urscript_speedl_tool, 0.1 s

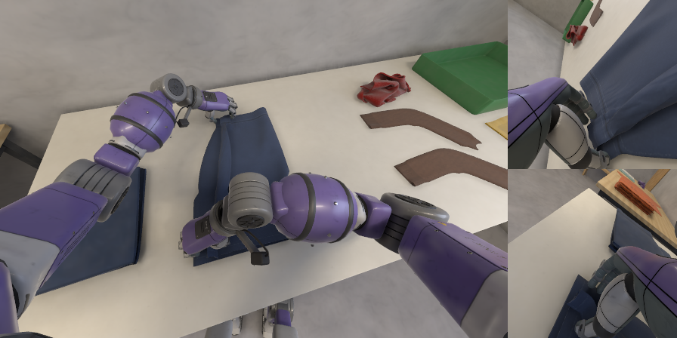R -105 463 70, 0 100 0, -97 0 -23, 50, tips 15 14 124, 21 79 125, 4 80 126, -13 80 122. L -113 460 510, 2 93 37, -95 14 -29, 50, tips 15 -14 124, 21 -80 125, 4 -79 125, -13 -80 121. Base. Head 5 58. Camera 489, 0 85 53, 100 0 0

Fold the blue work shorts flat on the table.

speedl(in_tool([-0.003, 0.016, 0.004, -0.04, -0.01, 0.00]), a=5) # right
rq_move(121) # right
set_thumb([0.000, 0.000, 0.000]) # right
set_index([0.000, 0.000, 0.000]) # right
set_middle([0.000, 0.000, 0.000]) # right
set_ring([0.000, 0.000, 0.000]) # right
speedl(in_tool([0.002, 0.008, -0.007, -0.10, 0.00, 0.03]), a=5) # left
rq_move(121) # left
set_thumb([0.000, 0.000, 0.000]) # left
set_index([0.000, 0.000, 0.000]) # left
set_middle([0.000, 0.000, 0.000]) # left
set_ring([0.000, 0.000, 0.000]) # left
set_base([0.000, 0.000, 0.00])
set_head([0.00, 0.00])
